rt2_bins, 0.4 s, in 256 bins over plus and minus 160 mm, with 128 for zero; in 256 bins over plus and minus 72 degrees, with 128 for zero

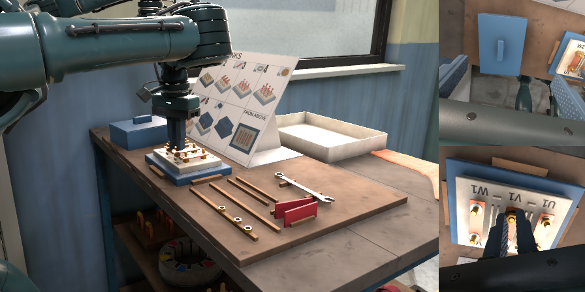R 448 72 80, 1 -1 -100, -41 91 -1, 12. L 498 321 266, 0 0 -100, 0 -100 0, 110. Base. Camera 79 -711 355, 50 81 -31, 85 -53 0

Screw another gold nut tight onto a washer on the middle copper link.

0 128 128 128 129 128 48 237 128 128 128 128 128 128 0 128 128 128
